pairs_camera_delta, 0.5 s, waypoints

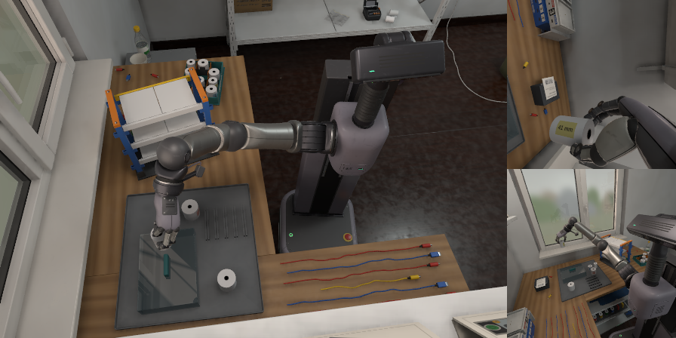R -214 150 821, -48 60 63, 31 80 -52, 35, tips 13 15 104, 20 62 105, 5 63 105, -8 35 47. Base. Camera 1207, 0 -54 -84

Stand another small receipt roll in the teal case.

position x=+0 y=+1 z=+0 grip=-15 thumb thumb_x=+1 thumb_y=+17 thumb_z=-4 index index_x=-1 index_y=-8 index_z=-1 middle middle_x=+0 middle_y=-8 middle_z=-2 ring ring_x=+0 ring_y=-1 ring_z=+0 | base forward=-6 left=+3 turn_left=-4.2
